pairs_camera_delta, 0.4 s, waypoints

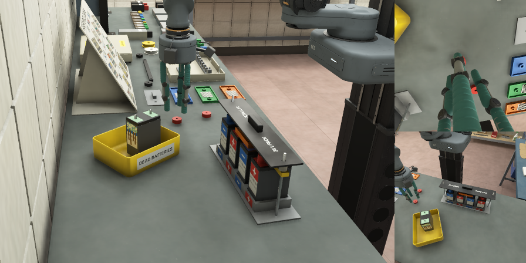R -57 -75 1279, -3 89 45, -71 -34 62, 42. Camera 561, 4 -89 -45

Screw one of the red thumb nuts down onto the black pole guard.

position x=-1 y=+35 z=+18 rotation rx=+0.0 ry=-0.2 rz=+0.4
